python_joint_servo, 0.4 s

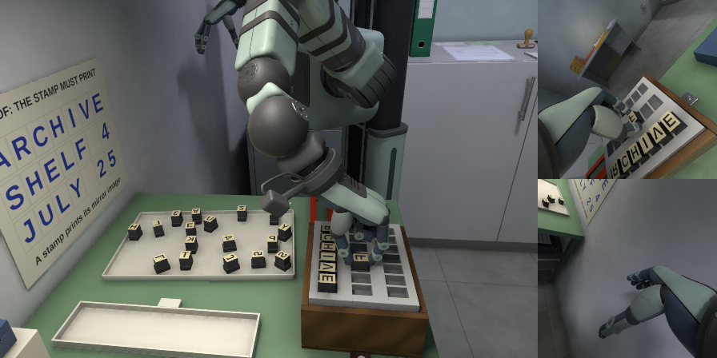R joints 170 41 89 142 80 -41 14, 282 -140 250, 0 0 -100, 100 0 0, 81, tips 13 -10 103, 18 89 104, 3 90 105, -11 90 102. L joints 136 8 -49 96 17 -56 91, 305 568 91, -2 1 -100, 87 -49 -3, 6, tips 13 -27 104, 13 -53 105, 6 -38 53, -8 -36 47. Torso joints 606. Base. Camera 547 906 425, -30 -83 -47, -93 37 -5
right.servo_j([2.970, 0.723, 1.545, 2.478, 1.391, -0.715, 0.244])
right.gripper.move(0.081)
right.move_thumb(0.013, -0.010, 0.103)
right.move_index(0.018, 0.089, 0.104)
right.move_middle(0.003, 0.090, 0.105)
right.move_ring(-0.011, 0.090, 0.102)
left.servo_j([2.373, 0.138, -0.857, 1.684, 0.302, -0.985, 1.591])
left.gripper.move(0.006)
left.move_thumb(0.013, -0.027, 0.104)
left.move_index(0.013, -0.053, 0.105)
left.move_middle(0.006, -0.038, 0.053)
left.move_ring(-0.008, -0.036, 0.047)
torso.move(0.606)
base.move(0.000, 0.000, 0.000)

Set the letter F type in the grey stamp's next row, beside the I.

right.servo_j([2.973, 0.723, 1.547, 2.478, 1.392, -0.718, 0.244])
left.servo_j([2.380, 0.133, -0.862, 1.688, 0.302, -0.989, 1.586])
left.gripper.move(0.011)
left.move_thumb(0.013, -0.022, 0.104)
left.move_index(0.013, -0.057, 0.105)
